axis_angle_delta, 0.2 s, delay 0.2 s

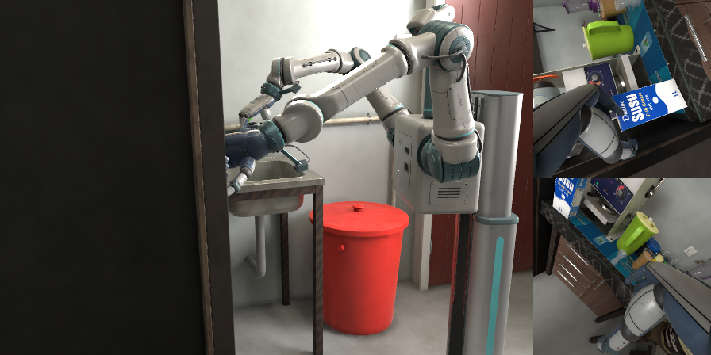R 553 -1 207, 0 0 -100, 90 44 0, 65, tips 15 -10 122, 16 103 119, 6 36 87, -9 32 79, -19 32 71. L 607 488 196, 43 73 -54, -86 51 1, 25, tips 15 -17 122, 15 -78 123, 6 -36 87, -9 -32 79, -18 -32 70. Camera 486 1284 406, 3 -97 -23, -100 -2 -3

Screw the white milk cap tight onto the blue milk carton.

right position: 0.0 0.1 0.0; rotation: -0.98 0.17 0.07 0.1; gripper: 6.5; thumb: 0.0 0.0 0.0; index: 0.1 0.0 0.0; middle: 0.0 0.0 0.0; ring: 0.0 0.0 0.0; little: 0.1 0.0 0.0
left position: 0.2 -0.2 -3.6; rotation: 0.56 -0.44 -0.70 22.6; gripper: 2.5; thumb: 0.0 0.0 0.0; index: 0.0 0.0 0.0; middle: 0.0 0.0 -0.1; ring: 0.0 0.0 -0.1; little: 0.0 0.0 0.0
